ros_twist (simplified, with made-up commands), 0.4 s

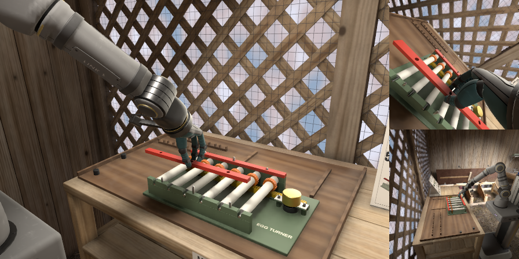R 473 -163 996, 5 0 -100, 100 2 5, 12, tips 13 27 105, 18 52 105, 3 52 105. Base. Camera -17 -562 1300, 74 58 -34, 61 -79 -4

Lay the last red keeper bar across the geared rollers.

twist: {linear: {x: -0.021, y: -0.019, z: -0.065}, angular: {x: 0.00, y: 0.00, z: 0.00}}
gripper: {position: 0.000}
thumb: {thumb_x: 0.000, thumb_y: 0.000, thumb_z: 0.000}
index: {index_x: 0.000, index_y: 0.000, index_z: 0.000}
middle: {middle_x: 0.000, middle_y: 0.000, middle_z: 0.000}
cmd_vel: {linear: {x: 0.000, y: 0.000}, angular: {z: 0.000}}
